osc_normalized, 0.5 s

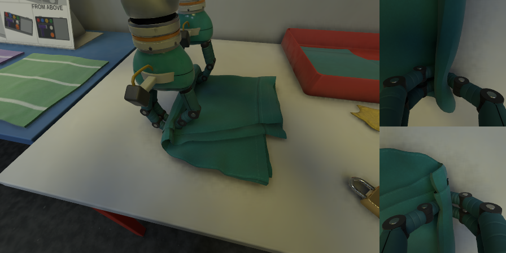R 365 138 819, 1 -5 -100, -13 99 -5, 4, tips 0 -10 142, 12 11 144, -12 12 145. L 541 157 821, 1 -9 -100, -11 99 -9, 4, tips 0 11 143, 12 -11 144, -12 -10 144. Base. Head 22 48. Camera 181 29 1042, 62 25 -74, 37 -93 0

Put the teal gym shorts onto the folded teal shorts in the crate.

[0.007, -0.025, 0.111, 0.007, 0.001, 0.001, 1.00, 0.000, 0.000, 0.000, 0.000, 0.000, 0.000, 0.000, -0.006, -0.004, 0.008, -0.020, 0.108, 0.019, 0.006, 0.001, 1.00, 0.000, 0.000, 0.000, 0.000, 0.009, -0.007, 0.000, 0.000, 0.000, 0.000, 0.000, 0.000, 0.000, 0.000]
